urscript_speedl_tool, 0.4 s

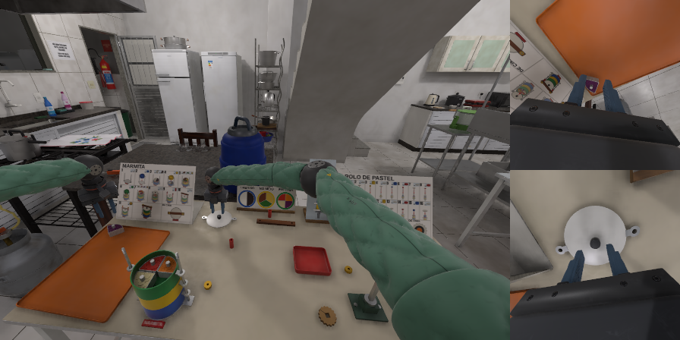R -189 648 794, 0 100 0, 100 0 -9, 42. L -592 509 613, -5 100 6, -76 0 -64, 32. Base. Camera 710, 0 46 89, 100 -1 0

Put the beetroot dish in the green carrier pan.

speedl(in_tool([0.000, 0.000, 0.000, 0.00, 0.00, 0.00]), a=5) # right
rq_move(159) # right
speedl(in_tool([-0.200, 0.025, 0.170, 0.07, -0.07, 0.70]), a=5) # left
rq_move(181) # left
set_base([0.000, 0.000, 0.000])
